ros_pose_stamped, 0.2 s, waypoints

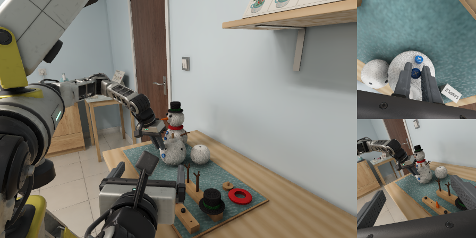R 285 -179 270, 41 91 -7, 91 -41 -5, 110. L 421 229 118, 35 8 -93, -55 83 -14, 17. Base. Camera 205 -544 498, 35 89 -31, 93 -37 -2
right_pose: {position: {x: 0.2849, y: -0.1788, z: 0.2696}, orientation: {x: -0.624, y: -0.382, z: -0.563, w: 0.385}}
right_gripper: {position: 0.1100}
left_pose: {position: {x: 0.4208, y: 0.2294, z: 0.1176}, orientation: {x: -0.294, y: 0.938, z: -0.016, w: 0.183}}
left_gripper: {position: 0.0167}
base: {forward: 0.0000, left: 0.0000, turn_left: 0.000}

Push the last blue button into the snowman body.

right_pose: {position: {x: 0.2849, y: -0.1787, z: 0.2696}, orientation: {x: -0.624, y: -0.382, z: -0.563, w: 0.385}}
left_pose: {position: {x: 0.4312, y: 0.2339, z: 0.1076}, orientation: {x: -0.298, y: 0.937, z: -0.011, w: 0.182}}
left_gripper: {position: 0.0000}
base: {forward: -0.0003, left: 0.0000, turn_left: 0.000}
